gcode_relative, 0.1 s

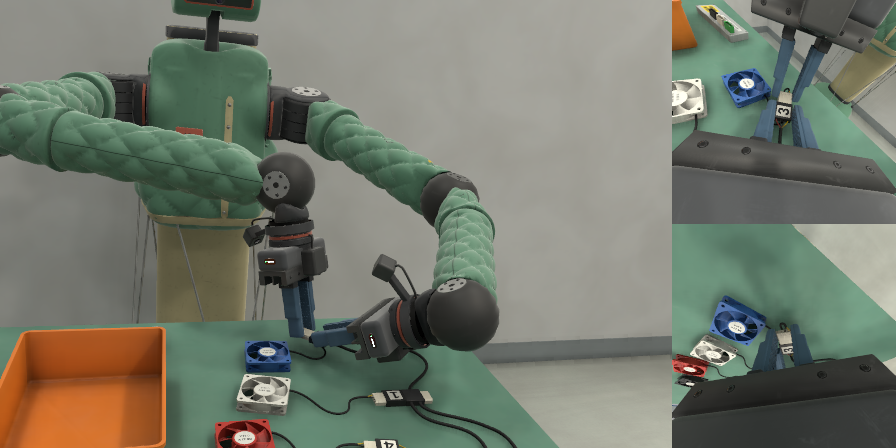R 887 152 34, 22 18 -96, -76 65 -6, 20. L 916 184 35, -58 -68 -44, -76 65 1, 23. Camera 1680 14 442, -93 20 -30, 18 98 10

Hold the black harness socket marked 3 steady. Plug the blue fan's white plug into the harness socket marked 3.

T1 G91 G1 X0.9 Y0.6 Z0.1 A0.0 B0.0 C0.0 S0.3
T2 G91 G1 X-0.4 Y-0.6 Z0.1 A0.0 B0.0 C0.0 S0.3
